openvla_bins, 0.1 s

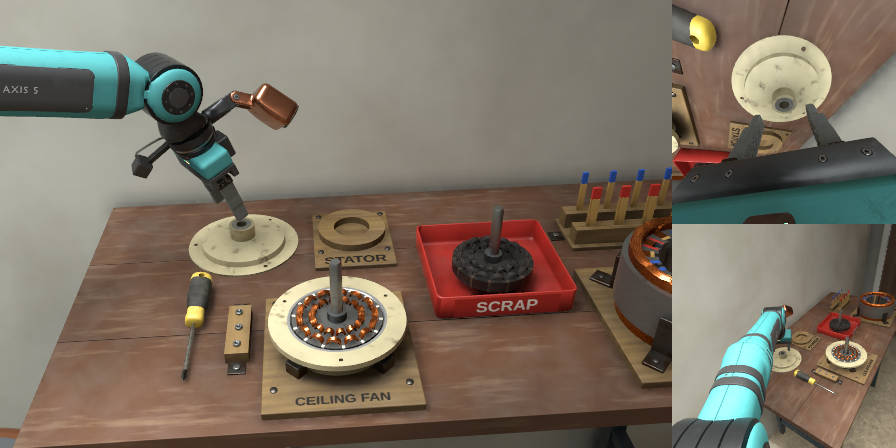R -171 -34 1093, 29 68 67, -60 -41 68, 60. Camera 639, -3 -84 -53

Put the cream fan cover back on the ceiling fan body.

131 134 134 128 128 128 138
